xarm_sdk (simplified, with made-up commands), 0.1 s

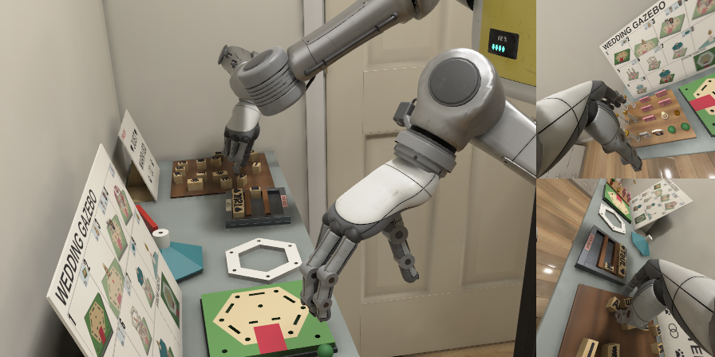R 395 -576 54, 15 -14 -98, 68 73 0, 17, tips 15 27 134, 17 75 135, 7 47 80, -11 43 71. L 552 200 218, 0 0 -100, -100 0 0, 104, tips 9 10 133, 25 -112 135, 6 -113 135, -11 -113 131. Base. Camera 866 688 596, -36 -84 -39, -91 41 -5
right.set_servo_cartesian([395.0, -576.3, 53.7, -179.8, 12.0, 137.0])
right.set_gripper_position(140)
right.move_thumb(14.8, 27.4, 134.1)
right.move_index(16.5, 74.5, 135.3)
right.move_middle(6.8, 46.8, 79.9)
right.move_ring(-10.5, 43.1, 70.9)
left.set_servo_cartesian([551.7, 199.6, 217.8, 179.9, 0.0, -90.0])
left.set_gripper_position(850)
left.move_thumb(8.8, 9.9, 133.1)
left.move_index(24.9, -112.4, 134.9)
left.move_middle(6.5, -112.6, 135.3)
left.move_ring(-11.3, -113.2, 131.3)
base.move(0.0, 0.0, 0.0)

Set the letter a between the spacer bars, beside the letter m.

right.set_servo_cartesian([395.2, -575.9, 51.2, -179.7, 12.0, 137.2])
right.set_gripper_position(141)
right.move_thumb(14.9, 27.3, 134.1)
right.move_index(16.4, 74.3, 135.2)
right.move_middle(6.3, 47.0, 79.3)
right.move_ring(-10.6, 43.1, 71.0)
left.set_servo_cartesian([551.7, 199.5, 217.9, 179.9, 0.0, -90.0])
